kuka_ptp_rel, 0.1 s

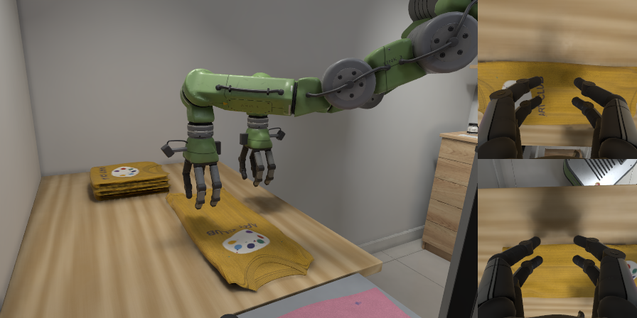R joints -29 21 24 51 140 119 34, 530 50 91, 0 0 -100, -71 70 0, 51, tips 18 -33 146, 18 34 147, -18 34 146, -18 -33 147. L joints 6 24 29 40 143 113 -88, 610 256 93, 0 0 -100, 71 -70 0, 50, tips 18 33 146, 18 -33 147, -18 -34 146, -18 33 146. Torso joints 811. Base. Camera 308 901 379, 30 -92 -26, -95 -31 3

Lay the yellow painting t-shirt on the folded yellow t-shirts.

R: PTP_REL {A1 -1.40, A2 1.43, A3 -1.10, A4 -0.96, A5 0.51, A6 -0.95, A7 1.91}
R: GRIP(50.9)
L: PTP_REL {A1 0.14, A2 0.20, A3 -0.30, A4 -0.16, A5 0.19, A6 -0.37, A7 0.05}
L: GRIP(50.0)
